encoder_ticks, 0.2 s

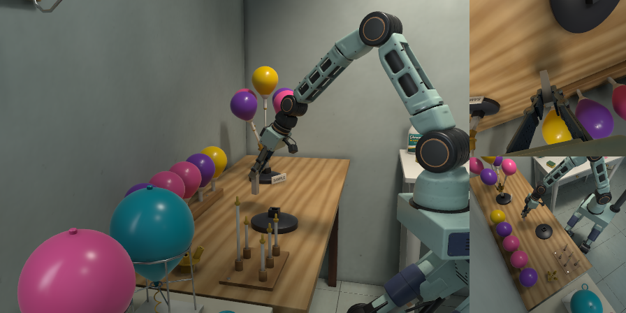R joints 51 27 7 107 10 15 -20, 483 -410 128, 43 -29 -85, 55 83 0, 19. Torso joints 204. Base. Camera 591 1079 517, -2 -98 -22, -100 3 -3
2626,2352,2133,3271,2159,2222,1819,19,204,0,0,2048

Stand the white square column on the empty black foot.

2635,2286,2170,3354,2168,2213,1798,1,204,0,0,2048
